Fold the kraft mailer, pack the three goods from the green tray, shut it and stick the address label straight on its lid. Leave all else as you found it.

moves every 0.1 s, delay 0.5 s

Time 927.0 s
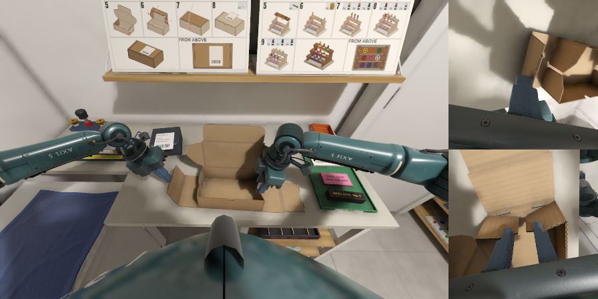C546 R530622322484599501494500400029e606561290 L454619328546589497589454495000e380557275 E500546

L508519501
L507514501
L506509500e503501504
L506499500
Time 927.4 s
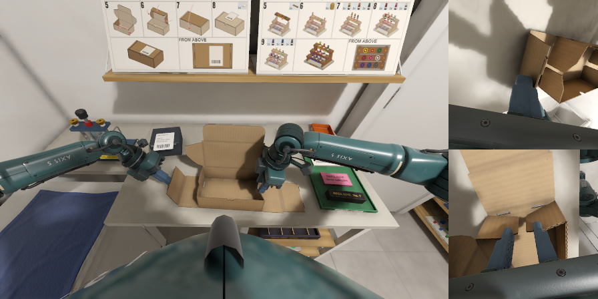C546 R530622322484599501494500400029e606561290 L454623328559581496581441495000e380561272 E500546

L507490500
L509486501
L511485501
L515483500
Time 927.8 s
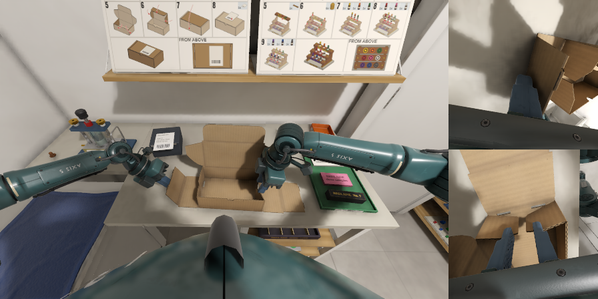C546 R530622322484599501494500400029e606561290 L457631328561579497579438495000e382565273 E500546

R503516500500500498500 L516483500
L512490501
L506497501
hold
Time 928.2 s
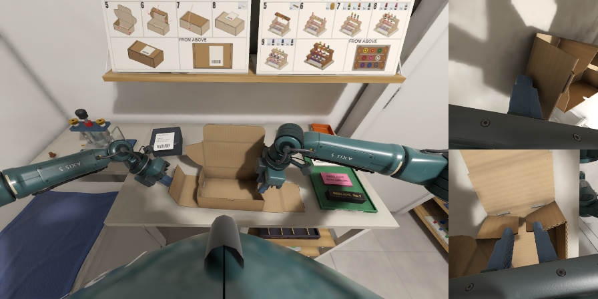C546 R530622322484599501494500400029e606561290 L458628328561579497579439495000e382563273 E500546

hold
L504499504504497502540
L506498507509493504540
L508497509512491504540
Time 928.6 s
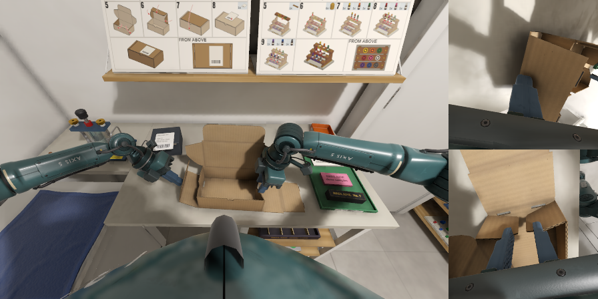C546 R530622322485599501495500400029e606561290 L463621327561579497579439495000e382562275 E500546

L510497508513491504540
L512499508514491505540
L513500508513492506540
L513501508513492506532
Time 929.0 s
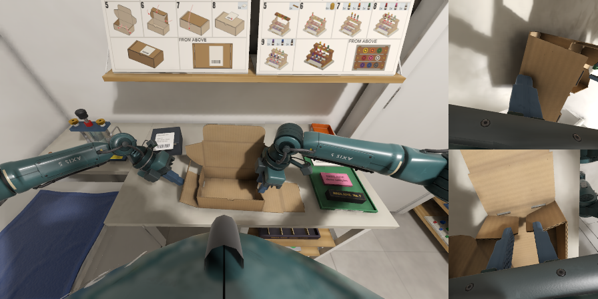C546 R530622322485599501495500400029e606561290 L464621327561580499579439495000e382561275 E500546

L511503508513492505500
L507503507509494503500
hold
hold
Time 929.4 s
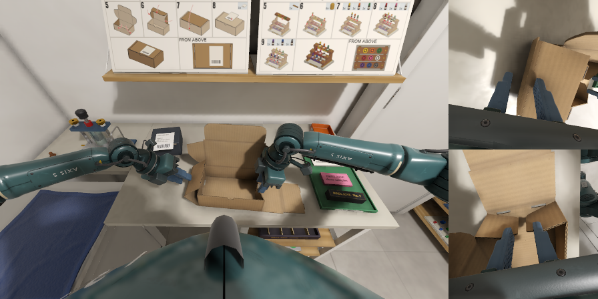C546 R530622323485599501494501400029e606561290 L468619330554581522584445495036e380560273 E500546

hold
R503515499499502498500 L515501508505499501489
R503515499499504498500 L529500512509498503500
L532501511510497507500
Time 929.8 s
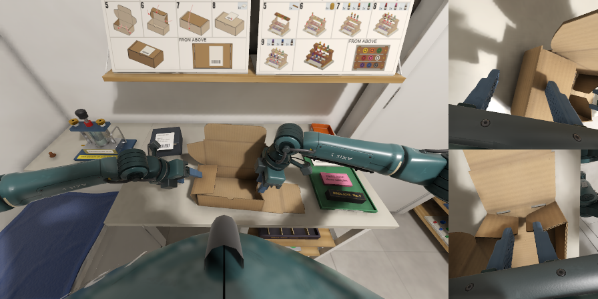C546 R530622323485599501494500400029e606561290 L472619331547579540587451494068e382563274 E500546

L527504507509497512500
R503515499500501499500 L517511505507497515500
L508519505505498517500
L500526503502499519500
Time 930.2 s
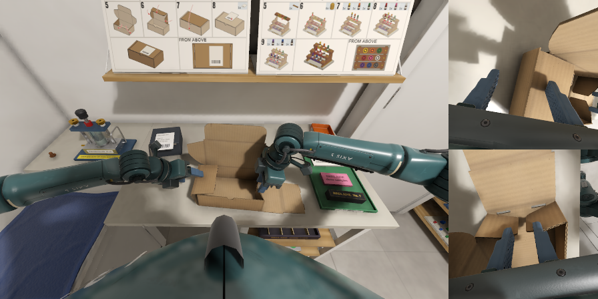C546 R530622323485599501494500400028e606561290 L474619333547577543587452493068e384565276 E500546

L495519504502500518500
L494511502501500511500
L497505502500500504500
hold
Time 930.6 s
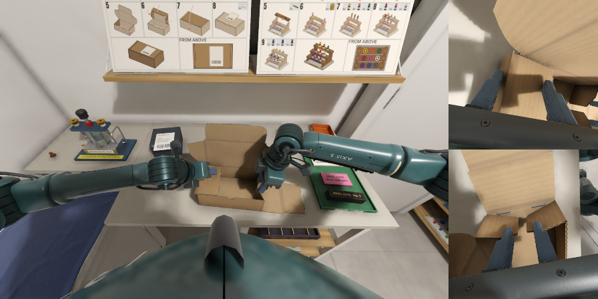C546 R530622323485599502491501400028e606561290 L485618336534576556593465491057e395572284 E500546

hold
L497507505500501505460
L495512508501502510460
L495508507501501509460
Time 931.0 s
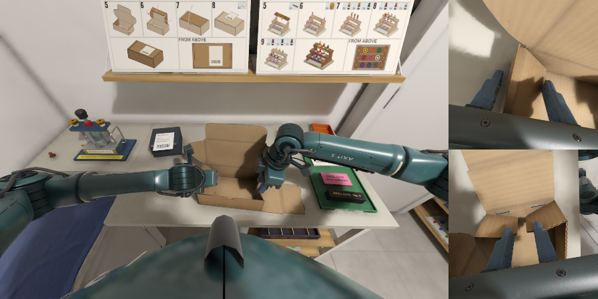C546 R530621322484599501491500400029e606561290 L484626336517580558599486490057e403575289 E500546

L494503505500500506460
L495499503500500503463
L497498502
L498499502
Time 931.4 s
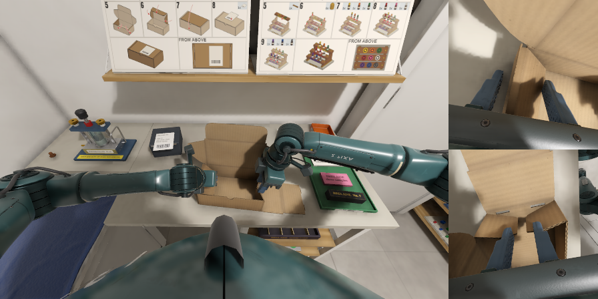C546 R530621322484599501491500400029e606561290 L483627337514580558599490490055e404575289 E500546

L499499502
hold
hold
L497503502500500500504
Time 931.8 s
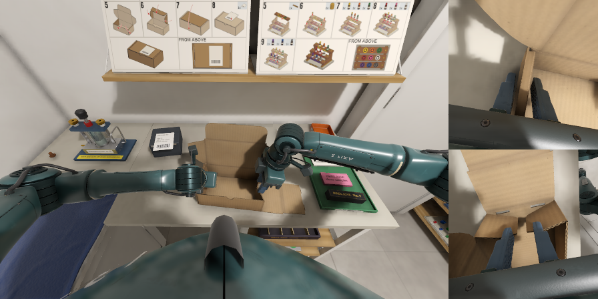C546 R530621322484599501491500400029e606561290 L481629338507581558599500488019e406574291 E500546

L496507502
L497510501
L498511501
L498511501
L498513501
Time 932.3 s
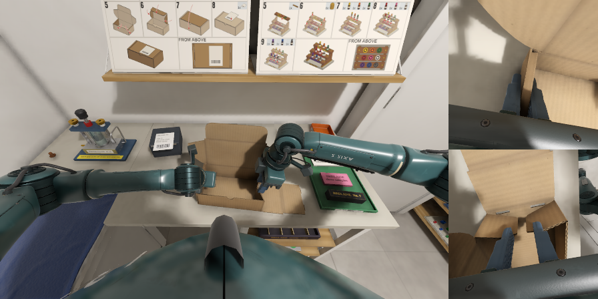C546 R530621322484599501491500400029e606561290 L481629338507581558599500488009e405574291 E500546

hold
hold
hold
L498513502
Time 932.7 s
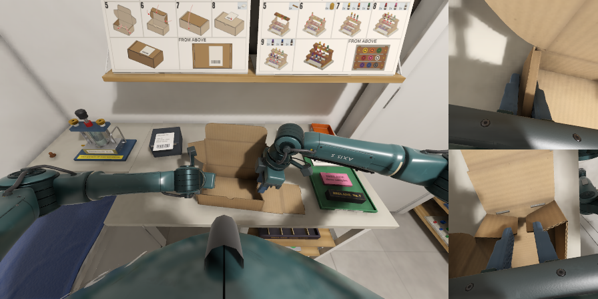C546 R530622322484599501491500400029e606561290 L481630338508581559599499488013e405574290 E500546

L498515502
L498515502
hold
hold
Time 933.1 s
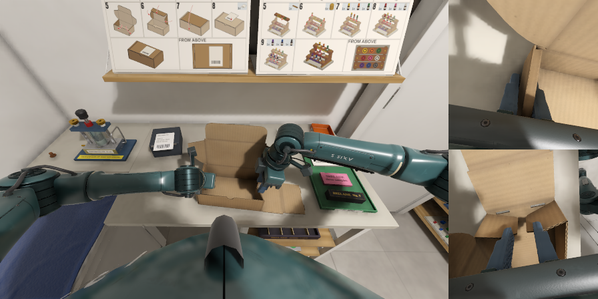C546 R530622323484599502491500400029e606561290 L481631338508581558599499488013e405575291 E500546

L498510502502500501487
L498506502
L498502503
L498498503
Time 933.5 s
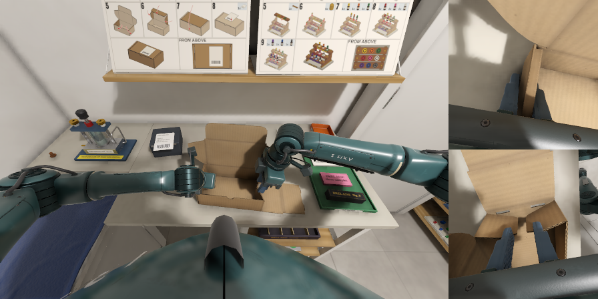C546 R530622323484599502491500400029e606561290 L481631339508582557599499488013e405575291 E500546

L499493503
L499490503
L499491503
hold
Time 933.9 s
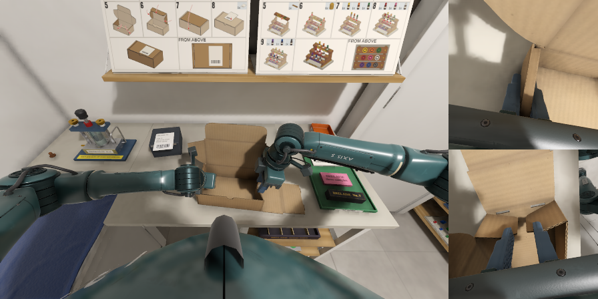C546 R530621322484599502491500400029e606561290 L481631338508582556599499488009e405574291 E500546

hold
L497500504502500497510
L495504504502500497504
L495506504
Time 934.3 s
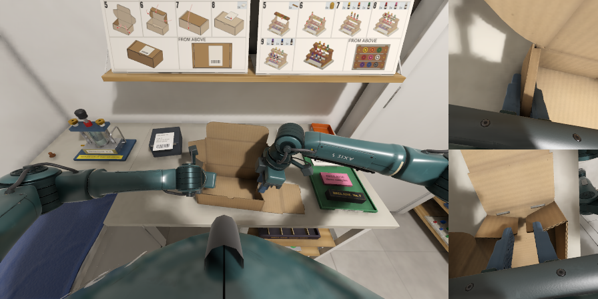C546 R530621322484599501491500400029e606561290 L480630338505582557599502489009e406574291 E500546

L498508503
L498510502
L498512502
L498512502
hold
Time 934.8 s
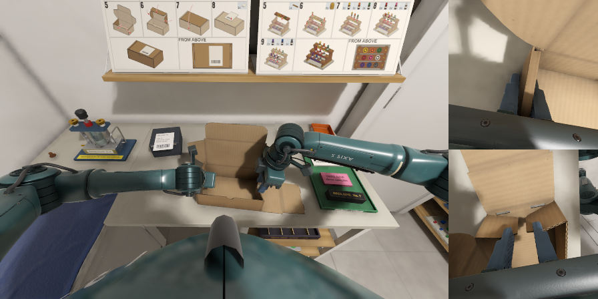C546 R530622322484599501491500400029e606561290 L480630338506582557599501489014e405574291 E500546

L498511502501500501500
hold
hold
L498513502
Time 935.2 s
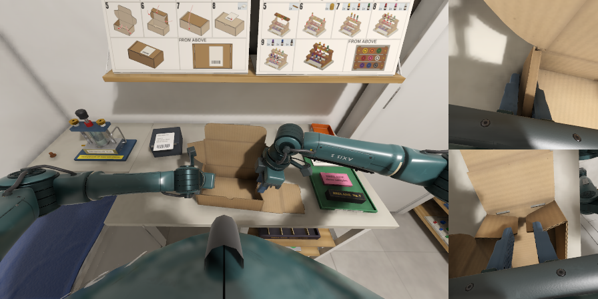C546 R530622323484599502491500400028e606561290 L480631338507581558599499488013e405574291 E500546

L498515502
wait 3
L497518503
L497521503
hold
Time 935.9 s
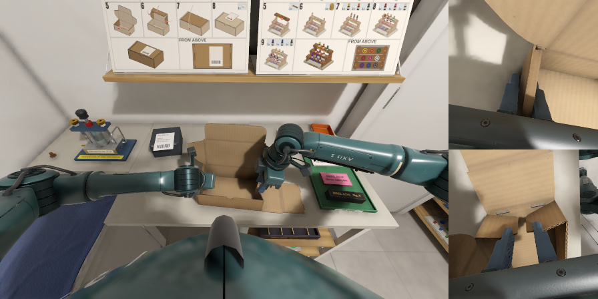C546 R530622323484599502491501400028e606561290 L480631339508582557599499488013e405574291 E500546

R503516499
hold
hold
L497508503503499502500
L498498503504499503500
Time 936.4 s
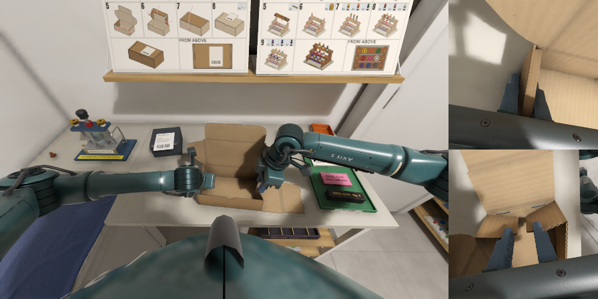C546 R530622323484599502491501400028e606561290 L480632339508582557599499488013e405575291 E500546

L498495503505499505500
L498497503504499506500
L497499503
hold
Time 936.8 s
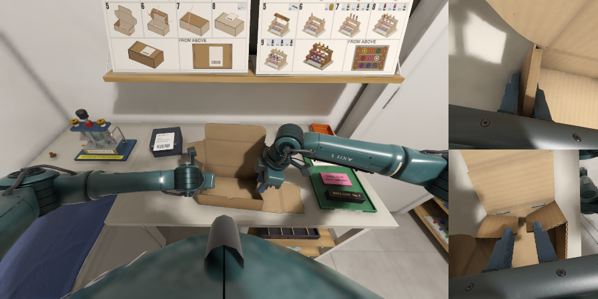C546 R530622323484599502491501400028e606561290 L480632339508582556599499488013e405574291 E500546

hold
L497504503
L497508503
L496512503
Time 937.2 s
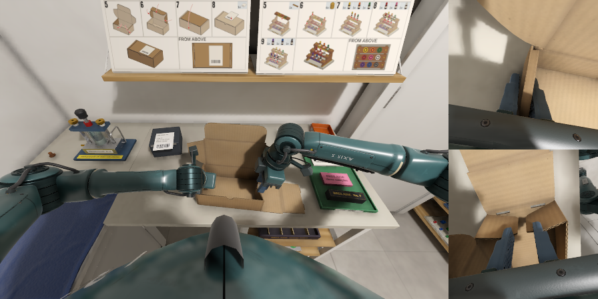C546 R530621322484599502491500400029e606561290 L480630338503582557599505489014e407574292 E500546

L496515502
L496515502
L496515502
hold
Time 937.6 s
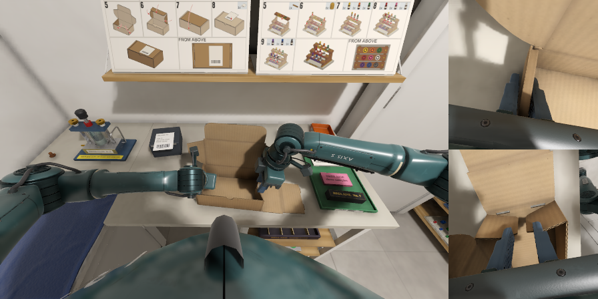C546 R530622322484599502491500400028e606561290 L480630338503581558599505489014e407574292 E500546

hold
L497505503
R503515499 L498498503
R503512499497501498500 L498497503
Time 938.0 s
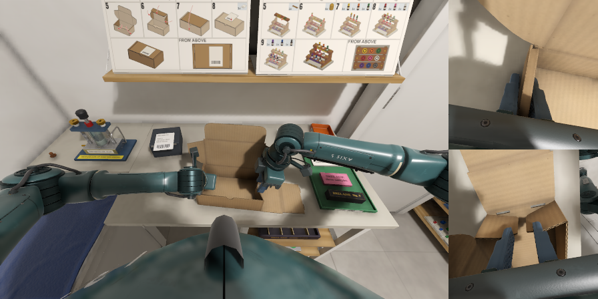C546 R530622323484599502491501400028e606561290 L480631338503581558599505488014e407574292 E500546

R503509499496501498500
R502508499497501498500
R502508499
hold
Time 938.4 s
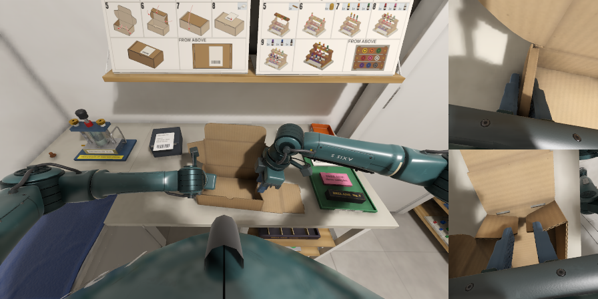C546 R530622323484599502491500400028e606561290 L480631338503582557599505488014e407574292 E500546

hold
R500500501500500500500
hold
hold
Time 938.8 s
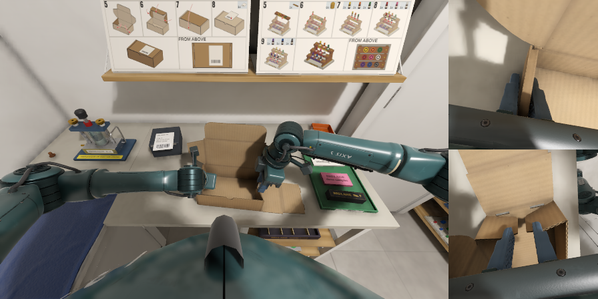C546 R530621322484599498490497401028e605561290 L480630337502582558599505489014e407574292 E500546

R501503499
R500500500500500500500
hold
hold
hold
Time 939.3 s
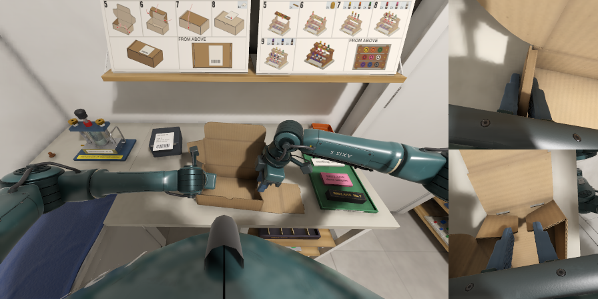C546 R530621322484599499490497401029e605561290 L480630338502581558599506489013e407574291 E500546

hold
R501507498498500499503
R503511496496500499500
R503512496 L500502501
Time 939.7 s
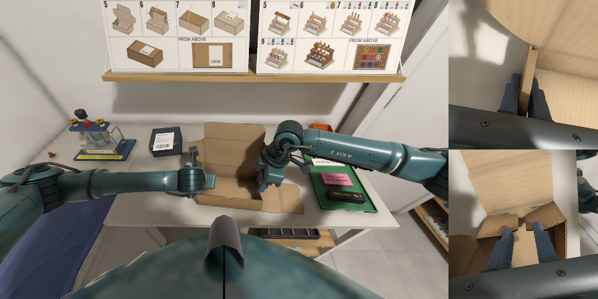C546 R530620322484599499490497401029e605561290 L479630338502581558599506489013e407574291 E500546

R503511496497500499500 L500504501500500499500
L500507501
L499510501
L499512501
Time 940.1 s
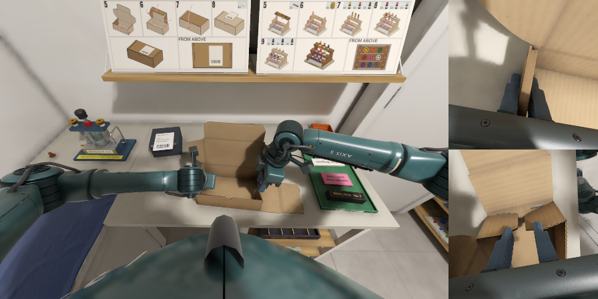C546 R530621322484599498490497401030e605561290 L479630338502581559599506489013e407574291 E500546

L499514501500500500500
L499514501
hold
hold
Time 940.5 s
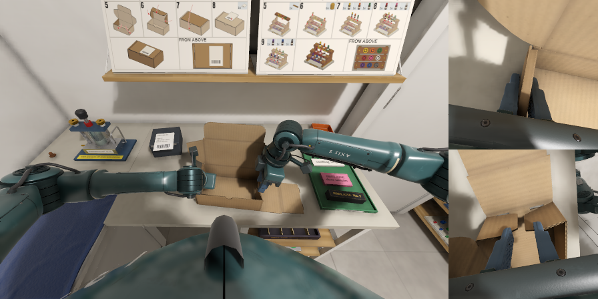C546 R530621323484599497490495401030e605561290 L480631338503581559599504489013e406574291 E500546

hold
R502500497498500499469 L498510501
R502490496499498499500 L498509502
R502485495504489499500
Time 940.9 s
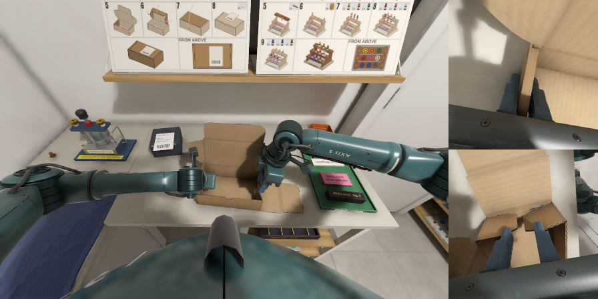C546 R530621323484599497490495401031e605561291 L480632338503581558599504489014e407574292 E500546

R503485495509481499500 L498508502
R504490495512476499500
R505492496513473500500
R505493497512472499500
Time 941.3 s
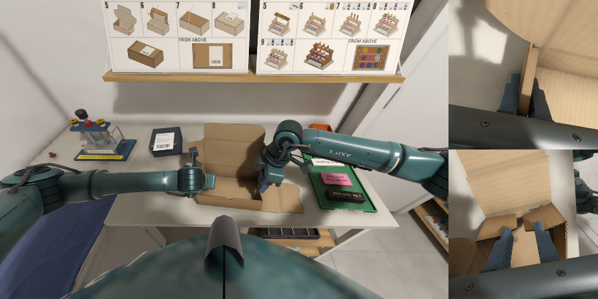C546 R530620322485599496489494401030e605561290 L480632338503582557599504489014e406574291 E500546

R505494498512472498500
R505496500511472497500
R505498502509472496500
R505498503509472496500
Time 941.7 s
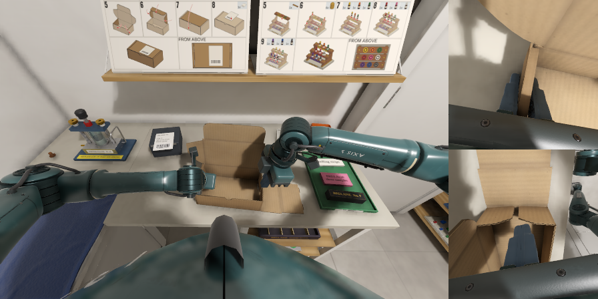C546 R532615319486599504514506401000e609557289 L480631338503582557599504489013e406574291 E500546

R504497503509472496500
R504497506509471495500
R502496511510471495500
R499495519509472494500
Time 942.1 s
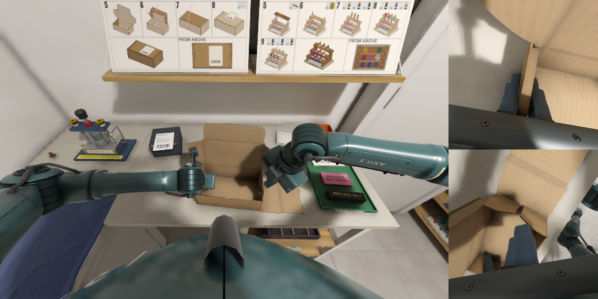C546 R534612318484597516554522419000e614555284 L480632338503582557599504489013e406574291 E500546

R498494525508474494500e497491507
R505496526505484496500e500492503
R514499525e503495498
R517502524
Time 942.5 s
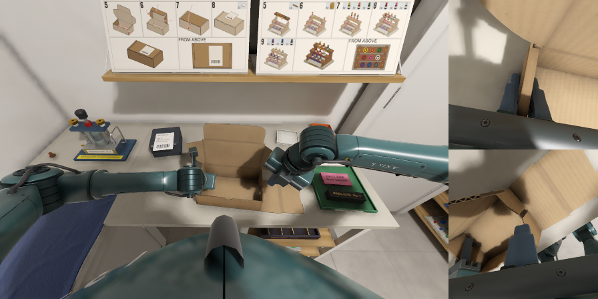C546 R536610319481596522584527453000e616553282 L480632338503582557599504489013e406574291 E500546

R515505524
R513507523
R514508520
R524507507498500498500
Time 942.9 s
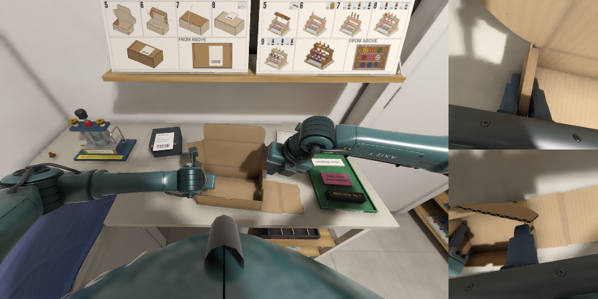C546 R537608328480594526596524489000e616549283 L480631338503582557599504489013e406574291 E500546

R534507492495499495500
R534512480493499493500
R530519475491499491500
R525525474491499491500
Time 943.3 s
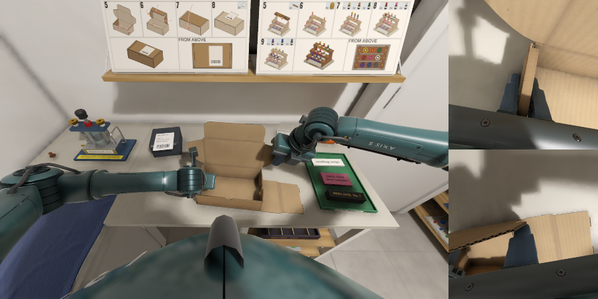C546 R543610338479594526596524489000e616549283 L479632338503582557599504489013e406574291 E500546

R522527476491499492500
R520527478492500493500
R517525480493500493500
R515525481493500493500
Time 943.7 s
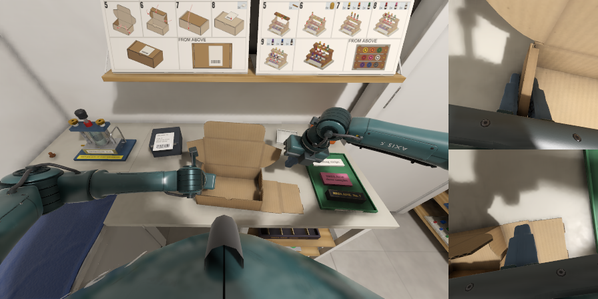C546 R556613336485597520598518489000e620548278 L479632338503582557599504489013e406574291 E500546

R514522484494500494500
R509514491
R503505498499500499500
hold
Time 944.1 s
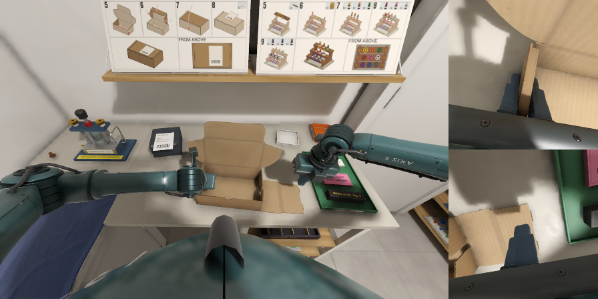C546 R566624325497600507599504489000e623550274 L479632338503582557599504489013e406574291 E500546

hold
hold
R499505500 L499509501
R500510499 L499509500
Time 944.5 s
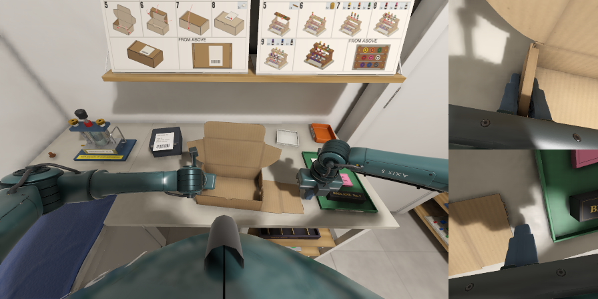C546 R572633318505600500599495489000e623552273 L479632338503582557599504489013e406574291 E500546

R500510499
R500507501
R500504501
hold
hold
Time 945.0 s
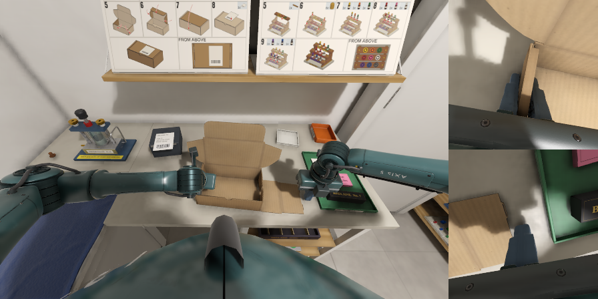C546 R572635318505600499599495489000e623553273 L480631338503582557599504489013e406574291 E500546

R499503501
R497502501
R492502502
R488502502
R491500502e496498507
R495498501
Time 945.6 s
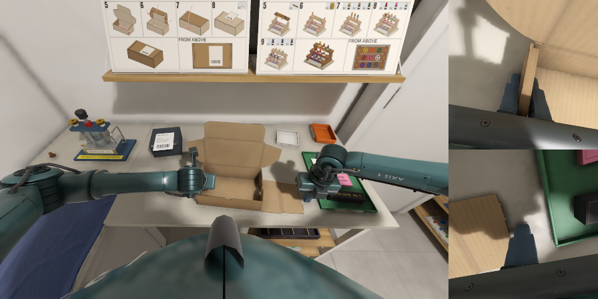C546 R572636318505600499599495489000e622554273 L480632338503582557599504489013e406574291 E500546

hold
hold
hold
R497495501500500503500
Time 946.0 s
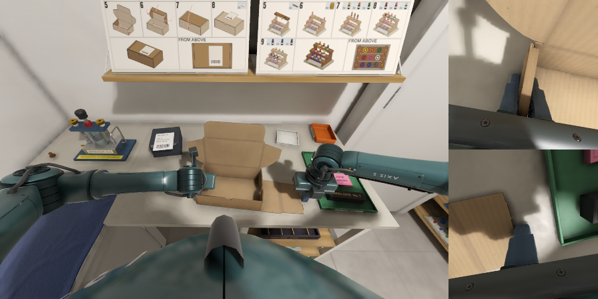C546 R569636318506600499599494489000e621554275 L480631338503582557599504489013e406574291 E500546

R496491501500500505500
R494488501501500505500
R492486502501499505500
R491484502501499506500
R489482502501500508500
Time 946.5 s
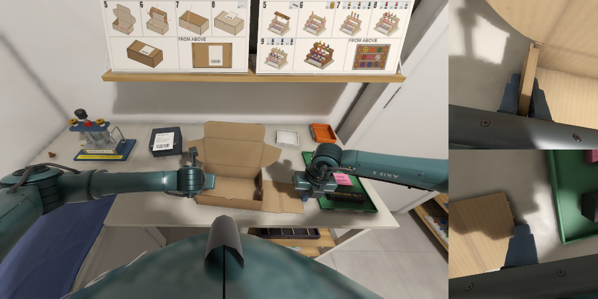C546 R569635318505600499599495489000e621553275 L479631338503582557599504489013e406574291 E500546

R486480502501500508500
R484479502501500508500
R483480502501500508500
R488485502500500508500
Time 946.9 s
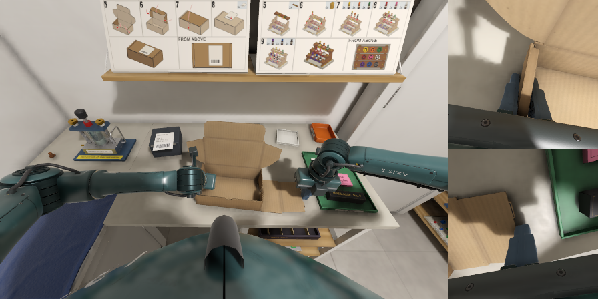C546 R568631318500600500599500489000e623551273 L479631338503582557599504489013e406574291 E500546

R508497500500500508500
R528512498501500507500
R529528497501500505500
R520536498500500503500
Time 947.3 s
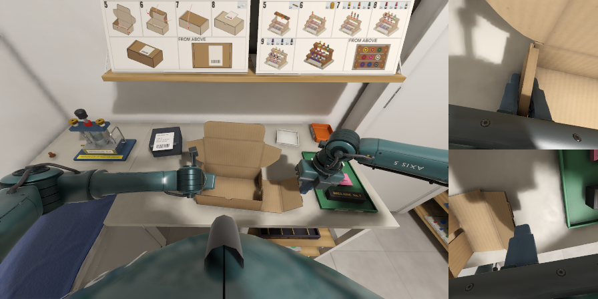C546 R563622319489599501599511489000e624549271 L480631338503582557599504489013e406574291 E500546

R509525500
R503509501
hold
hold
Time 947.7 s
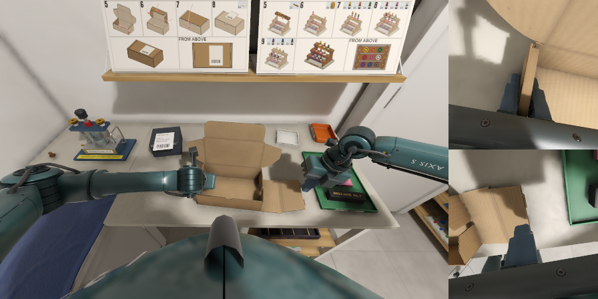C546 R567621318479598502597521489000e628548264 L480631338503582557599504489013e406574291 E500546

R499504501500500495500
R498508501499500490500
R498510502499500487500
R497510502499500488500
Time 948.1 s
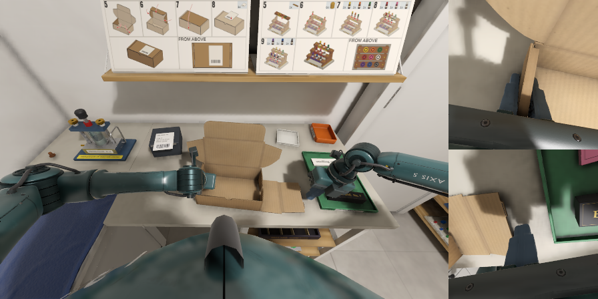C546 R572631318476597502596524489000e629550262 L480631338503582557599504489013e406574291 E500546

R493505502499500495500
R489498502500500502500
R487489501501500510500
R487481501501500516500
